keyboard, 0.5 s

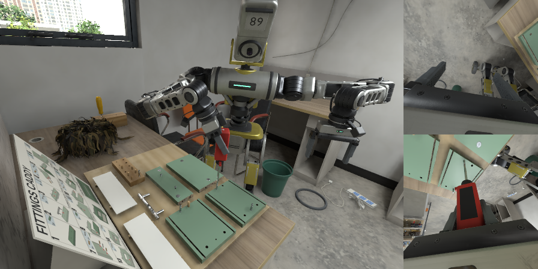R 96 324 593, 52 86 -3, 4 1 100, 42. L 455 342 595, 0 100 0, -97 0 24, 110. Base. Camera 533, 3 43 90, 100 -6 0

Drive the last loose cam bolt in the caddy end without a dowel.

R> f2 w1 x10
